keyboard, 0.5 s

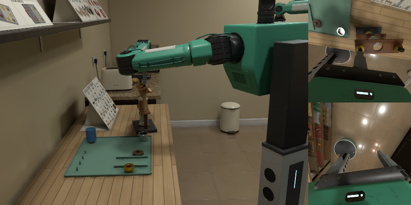R 754 206 1880, 0 100 0, 90 0 44, 110. L -66 386 1735, 0 100 0, 0 0 100, 0. Camera 1555, -1 29 96, 100 3 0

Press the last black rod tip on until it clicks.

R> d1 L> f15
